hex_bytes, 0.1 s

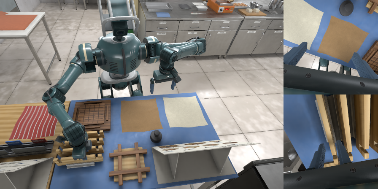R -243 760 310, -1 100 0, -12 0 99, 28. L 135 580 596, 0 100 0, -95 0 -30, 110. Base. Camera 862, 3 72 69, 100 -4 0

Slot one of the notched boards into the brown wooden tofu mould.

802804888800800800BDC800800800800800800000800800800
